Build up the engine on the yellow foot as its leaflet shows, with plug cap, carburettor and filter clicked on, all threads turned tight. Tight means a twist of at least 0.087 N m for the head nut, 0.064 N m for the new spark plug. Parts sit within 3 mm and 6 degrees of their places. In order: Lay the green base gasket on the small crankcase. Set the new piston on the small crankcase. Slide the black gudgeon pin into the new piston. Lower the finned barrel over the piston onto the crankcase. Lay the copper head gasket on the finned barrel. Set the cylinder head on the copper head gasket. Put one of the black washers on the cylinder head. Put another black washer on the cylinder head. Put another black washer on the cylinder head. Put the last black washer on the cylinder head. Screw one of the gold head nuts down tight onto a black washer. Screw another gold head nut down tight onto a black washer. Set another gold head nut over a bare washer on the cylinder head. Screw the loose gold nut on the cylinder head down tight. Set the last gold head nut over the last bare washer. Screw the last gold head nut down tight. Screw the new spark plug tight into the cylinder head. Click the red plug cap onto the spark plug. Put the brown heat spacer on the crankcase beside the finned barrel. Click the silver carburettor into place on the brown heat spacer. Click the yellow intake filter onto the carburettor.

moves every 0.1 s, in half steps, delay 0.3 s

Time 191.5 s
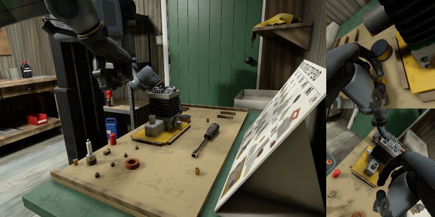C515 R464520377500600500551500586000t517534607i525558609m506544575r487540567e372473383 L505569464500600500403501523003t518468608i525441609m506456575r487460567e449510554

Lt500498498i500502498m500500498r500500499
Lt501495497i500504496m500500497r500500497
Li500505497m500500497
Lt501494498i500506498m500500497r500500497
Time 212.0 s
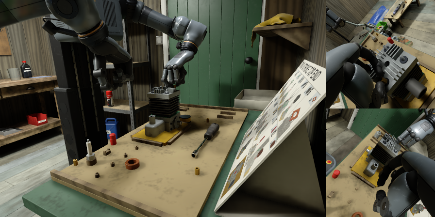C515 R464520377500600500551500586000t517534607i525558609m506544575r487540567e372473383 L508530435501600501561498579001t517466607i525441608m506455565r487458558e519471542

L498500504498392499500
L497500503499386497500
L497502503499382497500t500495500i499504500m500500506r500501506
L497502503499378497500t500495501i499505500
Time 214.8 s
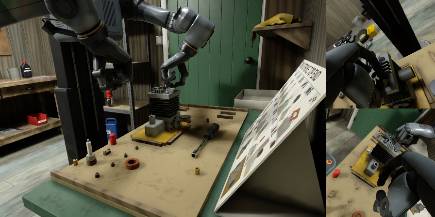C515 R464521376500600500551500586000t517534607i525558609m506544575r487540567e372473383 L506530435500600500595500470000t517465607i525442609m506456564r487459557e517464509

L504500502499384502500t500499500i500499500m500500501
L501500498498388499500t500499500e489524596
L500500500498392499500e476540581
L499498502498396499500
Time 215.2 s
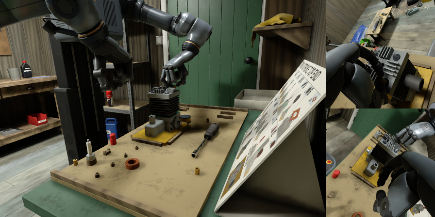C515 R464520377500600500551500586000t517534607i525558609m506544575r487540567e372473383 L507530436501600501582499557002t517467607i525440609m506456564r487459558e521467536

L500500504498396499500
L498500504498396499500m500500502r500500502e438580524
L497500501498390499500t500501500m500500504r500501504
L499500502499382497500t500498500i500503500m500500510r500501509
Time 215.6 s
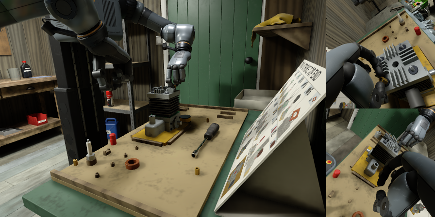C515 R464521377500600500551500586000t517534607i525558609m506544575r487540567e372473383 L508530436500600501526499596001t517466607i525440609m506456565r487459558e517473547

L498502504500378496500t500496501i500505500
L498502504500378496500e429566424
L497502503501380498500t500500499i500501499
L496502500501396498500t502497498i500503498m500500498r500500498
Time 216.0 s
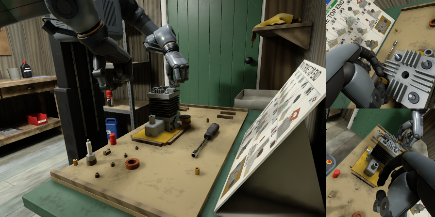C515 R464520377500600500551500586000t517534607i525558609m506544575r487540567e372473383 L508530436498600500448499586001t517466607i525441609m506457570r487460563e503491548

L496502498503478497500t502494496i499505496m500500497r500500497e487506474
L501500498503566497500t502493497m500500497r500500497
L504500500501610498500i500507497m500500497r500500497e568456586
L504500500500618500500m500500497r500500497
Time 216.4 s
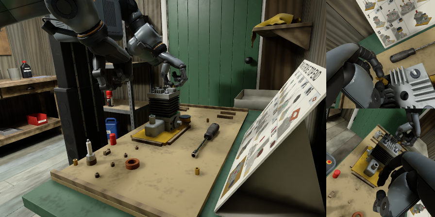C515 R464520377500600500551500586000t517534607i525558609m506544575r487540567e372473383 L507530437499600498402499518000t516465607i525443608m506456574r487460567e488502531

L503502497500620500500m500500497r500500497
L502502496499620502500m500500497r500500497
L502502496499616502500
L502502496499610502500m500500497r500499497
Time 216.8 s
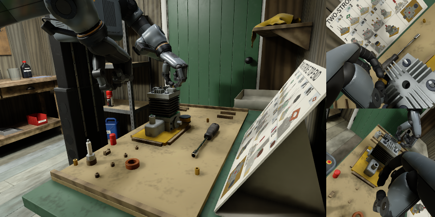C515 R464520377500600500551500586000t517534607i525558609m506544575r487540567e372473383 L507530436500600500441500581000t517464607i525443609m506456570r487460562e503491547

L502502496500606500500
L502502496500602500500m500500497
L500502496502604501500m500499498r500499499
L499502497501608503500
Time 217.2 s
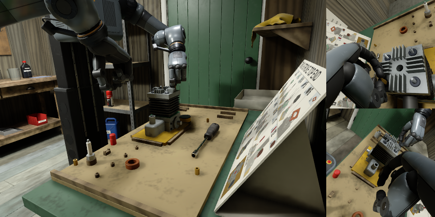C515 R464520377500600500551500586000t517534607i525558609m506544575r487540567e372473383 L507530436500600500512500599000t517464607i525444609m506456567r487460559e515477549

L497502497501614503500
L496502498501618503500
L496500498500602500500
L496500498500558500500
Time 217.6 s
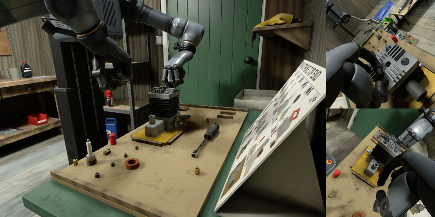C515 R464520377500600500551500586000t517534607i525558609m506544575r487540567e372473383 L507530435501600500584499555000t517464607i525443609m506455564r487458557e521466530

hold
hold
L497502501502550501500t501494498i500506496r500499499
L496502500503584499500t501498499i500502498r500499500
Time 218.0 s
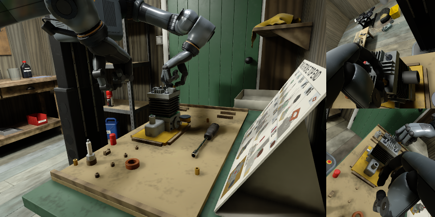C515 R464521377500600500551500586000t517534607i525558609m506544575r487540567e372473383 L506530435500600499600500500000t517464607i525444609m506455564r487458557e520465518

L496502498503522499500t501500500i500499500r500501500
L499502497500434500500t500501500r500501501e518508557
L505502504500390500500t500502500i500498501
L507498508500380500500t500502500i500498500
